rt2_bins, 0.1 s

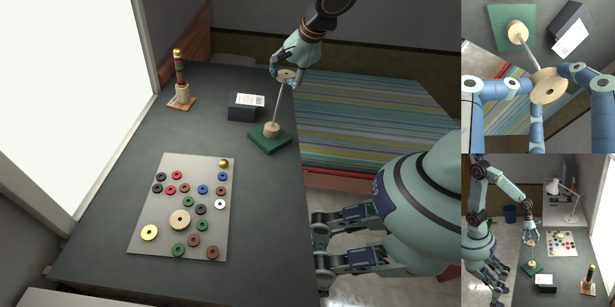R 406 -151 267, 13 -37 -92, 31 -87 39, 43, tips 0 -16 133, 33 16 148, -33 15 147. Base. Camera 445 460 573, 12 -66 -74, -97 -24 5

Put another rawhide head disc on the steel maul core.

0 128 128 126 128 128 128 204 128 128 128 128 128 128 128 128 128 128 128 128
